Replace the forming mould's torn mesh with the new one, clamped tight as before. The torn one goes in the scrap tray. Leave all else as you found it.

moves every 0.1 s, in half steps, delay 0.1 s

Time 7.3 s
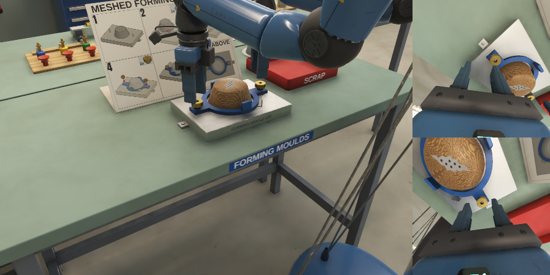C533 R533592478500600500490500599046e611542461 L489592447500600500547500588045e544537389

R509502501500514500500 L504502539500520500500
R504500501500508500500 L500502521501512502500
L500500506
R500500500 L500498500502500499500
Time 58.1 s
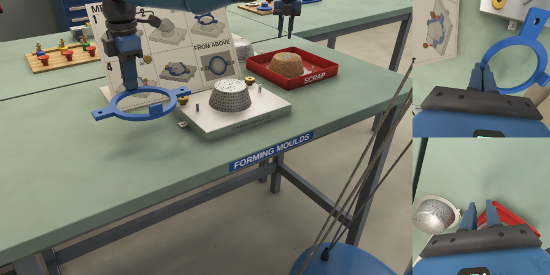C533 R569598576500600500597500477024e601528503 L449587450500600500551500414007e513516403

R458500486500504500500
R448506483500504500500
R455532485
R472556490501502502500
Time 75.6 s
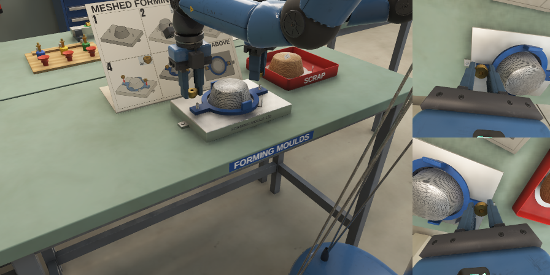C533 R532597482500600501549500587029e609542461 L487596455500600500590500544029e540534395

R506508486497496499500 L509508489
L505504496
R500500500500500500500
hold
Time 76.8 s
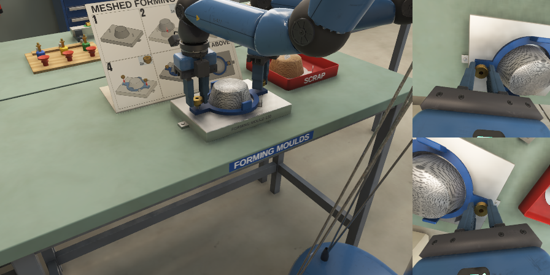C533 R533602478500600500548500588029e611542460 L490601452500600500590500543029e542536392

R500504500500546500500 L500502500500546500500
R500504500500578500500 L502502499500578500500
R500504500500604500500 L502502499500604500500
R500504500500616500500 L502502499498614501500
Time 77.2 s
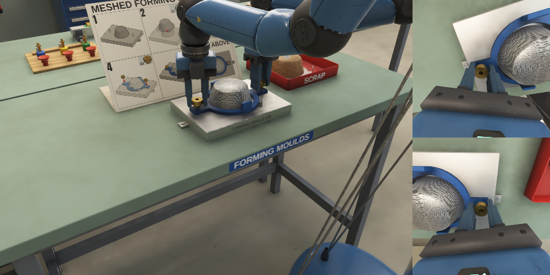C533 R533602478500600500587500550029e611542461 L490601453500600500599500489029e542535392

R500504500500618500500 L502502499498616501500
R500504500500616500500 L502502499500616500500
R500504500500618500500 L501502497500616500500
R500504500500618500500 L499502498500616500500
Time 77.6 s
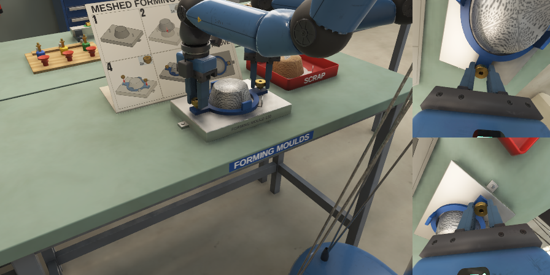C533 R534602478500600500593500463029e611542460 L490601452500600500553500415029e543536392

R500504500500616500500 L499502498500616500500
R499504498500618500500 L499502498500616500500
R499504498500618500500 L499502498500616500500
R499504498500618500500 L499502498500616500500
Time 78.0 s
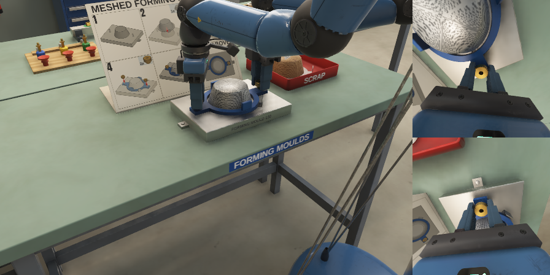C533 R534602478500600500539500408029e612543460 L490601452500600500478500403029e543536392

R499504498500618500500 L497502499500616500500
R500504500500616500500 L497502499500616500500
R498504501500616500500 L498502501501616502500
R498504501500618500500 L498502501501616502500
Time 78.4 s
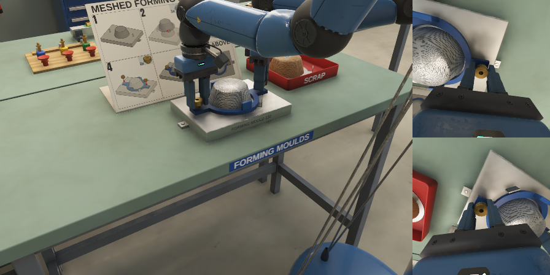C533 R534602478500600500443500418029e612543460 L490601452500600500406500467029e543536392

R498504501500618500500 L498502501500616500500
R498504501500618500500 L498502501498616501500
R498504501500616500500 L498502501501614502500
R498504501500616500500 L498502501500616500500
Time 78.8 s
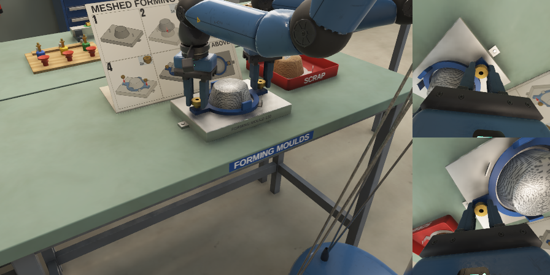C533 R534602478500600500402500482029e612543460 L490601452500600500410500543029e542536392

R498504501500618500500 L499502503500616500500
R500504500500618500500 L501502502501616502500
R500504500500618500500 L501502502501616502500
R500504500500618500500 L501502502500616500500
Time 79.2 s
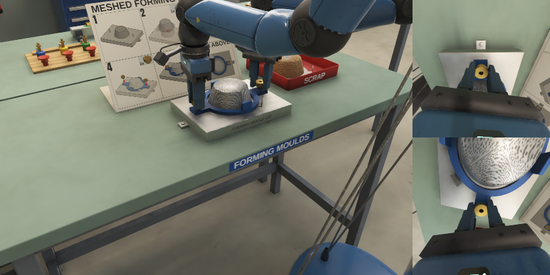C533 R533602478500600500432500574029e611542460 L489602452500600500488500599029e542536392

R500504500500608500500 L501502502500608500500
R500504500500568500500 L501502502500566500500
L500500500500524500500
hold
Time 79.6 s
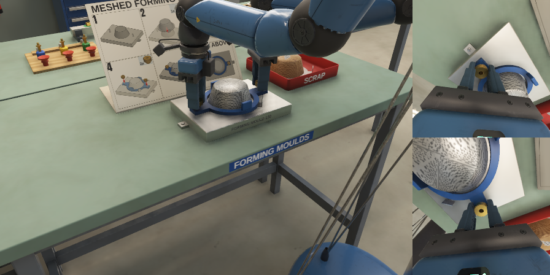C533 R533602478500600500478500597029e611542460 L489602452500600500539500592029e542535393

hold
R500504500500500500510 L502502499500496500510
R502504499500496500500 L504502499500492500500
R502504499500488500500 L504502499500488500500
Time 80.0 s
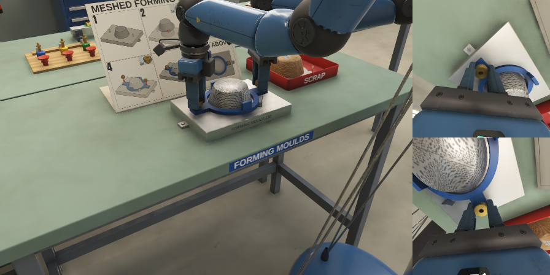C533 R533602478500600500477500597029e611542460 L489602452500600500538500593029e542535393

R502504499500476500500 L504502499500476500500
R500504500500442500500 L500498500500442500500
R500500500500408500500 L498498501500408500500
R500498500500394500500 L498498501500394500500
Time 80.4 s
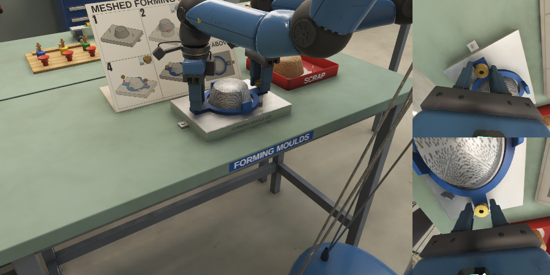C533 R533603478500600500446500584039e611543460 L490602452500600500505500600039e543536392

R500498500500392500500 L500498500500392500500
R500498500500392500500 L500500500500392500500
R500498500500392500500 L500500500500392500500
R502500499500392500500 L500500500500392500500
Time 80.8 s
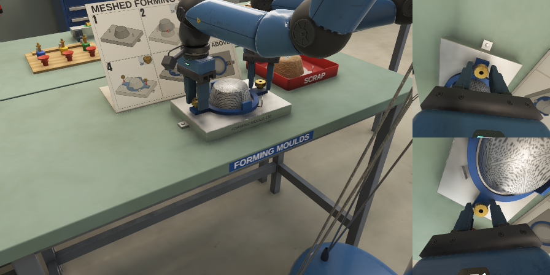C533 R533602478500600500401500517039e612543460 L490602452500600500430500571039e542536392

R502500499500392500500 L500500500500392500500
R500500500500392500500 L500500500500392500500
R500498500499390498500 L500498500500390500500
R500498500499392498500 L500498500500392500500
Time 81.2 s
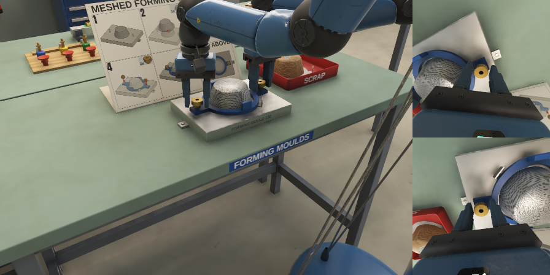C533 R533602478500600500429500430039e612543460 L490602452500600500401500485039e542536392

R500500500500392500500 L500500500500392500500
R500500500500392500500 L500500500500392500500
R500498500500392500500 L502500499500392500500
R500498500500392500500 L502500499500392500500
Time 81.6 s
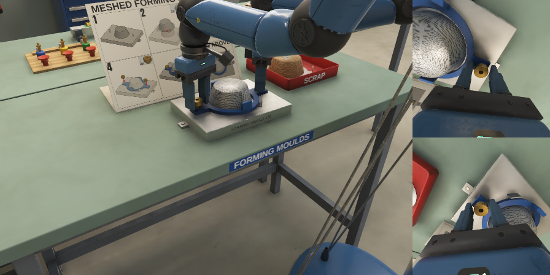C533 R533602478500600500494500400039e612543460 L490602452500600500437500423039e542536393

R500500500500392500500 L500500500500392500500
R500500500500392500500 L500498500502392499500
R500498500500392500500 L500498500502392499500
R500498500500392500500 L500500500500392500500
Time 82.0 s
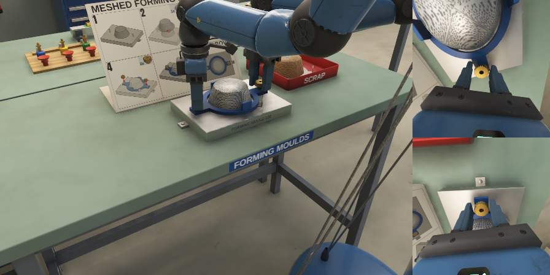C533 R533602478500600500570500429039e611542460 L490602452500600500515500401039e542536392

R502500499500392500500 L500500500500392500500
R502500499500392500500 L500500500500392500500
R500500500500392500500 L500500500500392500500
R500498500500390500500 L500498500500390500500
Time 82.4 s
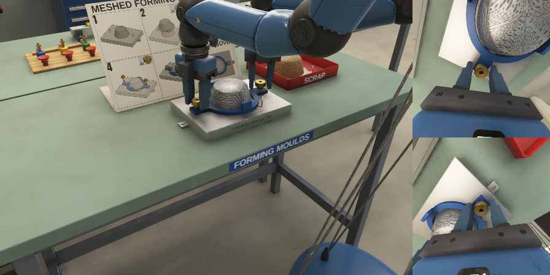C533 R533602478500600500600500504039e612543460 L490602452500600500583500445039e542536392

R500498500500398500500 L502498499500398500500
R500500500500438500500 L502500499500438500500
hold
hold
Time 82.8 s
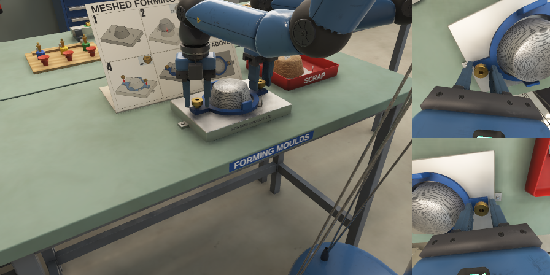C533 R533602478500600500580500559039e611542460 L490602452500600500600500501039e542536392

hold
R500498500500502500461 L500498500500502500461
R502498499500506500500 L498498501500506500500
R502500499501512502500 L498500501500512500500
R500500500500524500500 L500500500500524500500
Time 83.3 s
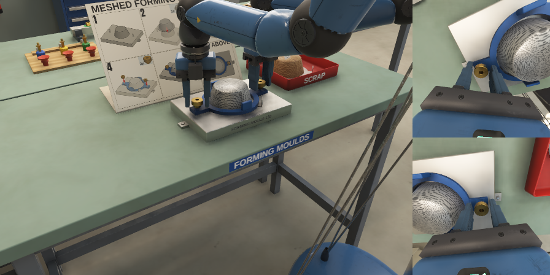C533 R533602478500600500582500557039e612543460 L490602452500600500600500498039e542535393

R500500500500560500500 L502500499500560500500
R500500500500594500500 L499500498500594500500
R500500500500610500500 L499500498500610500500
R500500500500612500500 L499500498501612502500
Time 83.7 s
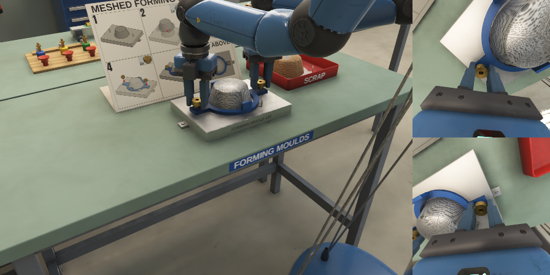C533 R534602478500600500600500506028e612543460 L490602452500600500585500447028e542535393

R500500500500612500500 L497500499501612502500
R500500500500612500500 L497500499500612500500
R500500500500614500500 L498500501500612500500
R500500500500614500500 L498500501500612500500
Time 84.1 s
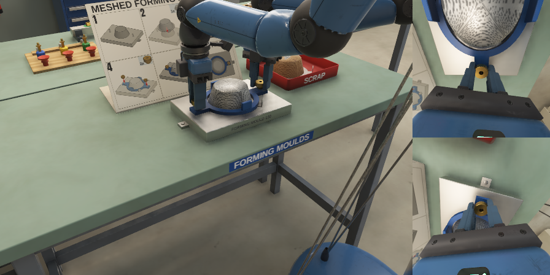C533 R534602478500600500577500436028e612543460 L490602452500600500525500403028e542536392

R500500500500612500500 L498500501500614500500
R500500500500612500500 L498500501501614502500
R500500500500612500500 L498500501501612502500
R500500500500612500500 L498500501500612500500
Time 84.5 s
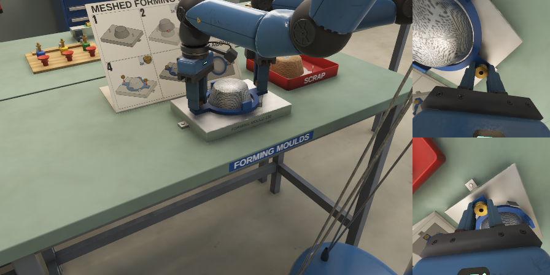C533 R534602478500600500500500400028e612543460 L490602452500600500442500419028e542536392

R500500500500612500500 L498500501500612500500
R500500500500612500500 L498500501500612500500
R500500500500612500500 L498500501500612500500
R500500500500612500500 L500500500500612500500
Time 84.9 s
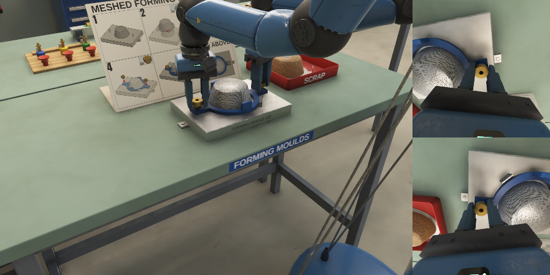C533 R534602478500600500424500435028e612543460 L490602452500600500400500492028e542536392

R500500500500612500500 L500500500501612502500
R500500500500614500500 L500500500500614500500
R500500500500612500500 L500500500500612500500
R500500500500612500500 L500500500500612500500
